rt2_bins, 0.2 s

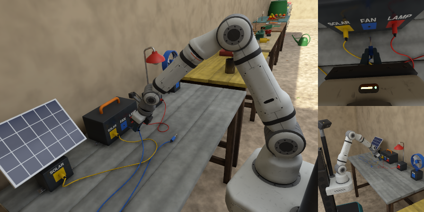R 609 226 54, 49 11 -86, 22 -97 0, 12. Base. Camera -68 696 581, 65 -60 -46, -71 -70 -8

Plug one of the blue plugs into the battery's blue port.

0 129 128 128 128 128 128 254 128 128 128
